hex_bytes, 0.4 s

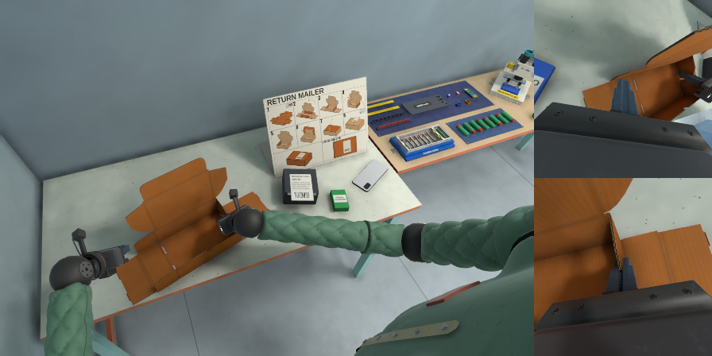R -102 980 600, -39 75 53, 81 0 59, 3. L -382 907 440, 19 72 67, 94 -33 9, 0. Base. Camera 1007, 3 78 62, 100 -4 0

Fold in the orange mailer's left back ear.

800800800800800800FFF7BF8D08329199844D6FFF800800800
